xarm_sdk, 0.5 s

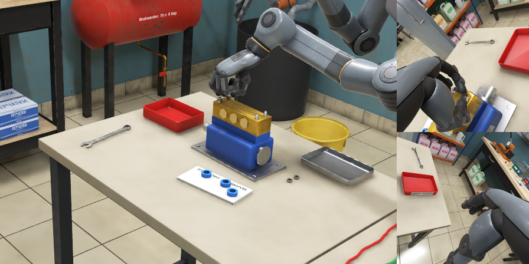R 480 -174 263, 0 0 -100, 100 0 0, 96, tips 17 -13 122, 29 106 123, 6 107 125, -18 107 121. L 566 167 146, 0 -1 -100, -96 -28 1, 1, tips 16 -33 107, 25 -57 109, 6 -44 68, -13 -40 60. Base. Camera 635 1745 787, 0 -90 -43, -100 -3 5
right.set_servo_cartesian([479.9, -174.3, 263.0, -180.0, 0.0, 90.0])
right.set_gripper_position(850)
right.move_thumb(16.9, -12.7, 121.9)
right.move_index(29.1, 106.0, 123.5)
right.move_middle(5.6, 107.0, 124.6)
right.move_ring(-18.0, 106.8, 121.1)
left.set_servo_cartesian([566.2, 166.9, 146.4, 179.5, -0.7, -73.8])
left.set_gripper_position(6)
left.move_thumb(15.7, -33.0, 107.4)
left.move_index(24.8, -56.8, 109.0)
left.move_middle(5.6, -43.7, 67.5)
left.move_ring(-13.2, -40.1, 59.7)
base.move(0.0, 0.0, 0.0)

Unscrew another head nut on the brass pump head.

right.set_servo_cartesian([479.9, -174.5, 262.9, -180.0, 0.0, 90.0])
left.set_servo_cartesian([565.7, 166.9, 145.4, 179.7, -0.2, -71.2])
left.set_gripper_position(81)
left.move_thumb(16.3, -27.6, 107.5)
left.move_index(25.9, -64.3, 108.8)
left.move_middle(5.6, -43.7, 72.5)
left.move_ring(-13.2, -40.2, 64.5)
base.move(0.0, 0.1, 0.0)
